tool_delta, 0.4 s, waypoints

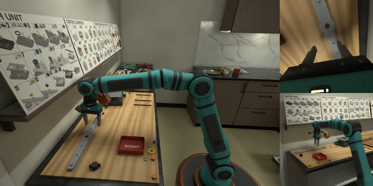R -260 500 669, -1 100 -4, -99 0 17, 68. Camera 579, 1 42 91, 100 -2 0

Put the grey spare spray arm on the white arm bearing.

R551498519500495487500
